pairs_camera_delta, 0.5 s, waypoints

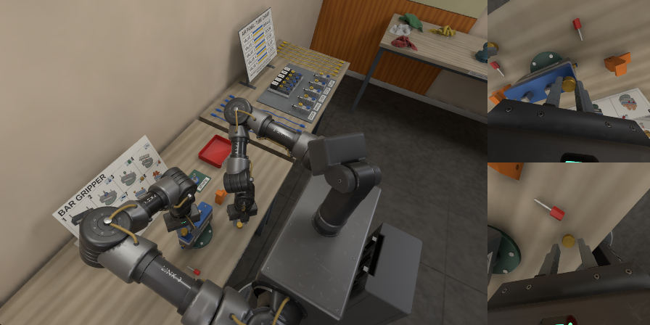R -15 246 1163, -9 64 76, 95 -17 25, 36. L -212 243 1003, -9 64 76, -90 28 -34, 25. Base. Camera 1886, 9 -64 -76

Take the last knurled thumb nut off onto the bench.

R: position x=-26 y=-53 z=-77 rotation rx=-1.0 ry=+9.9 rz=+12.0 grip=+18 | L: position x=-8 y=+91 z=-32 rotation rx=-2.6 ry=+19.7 rz=+23.9 grip=-10 | base forward=+0 left=+0 turn_left=+0.0
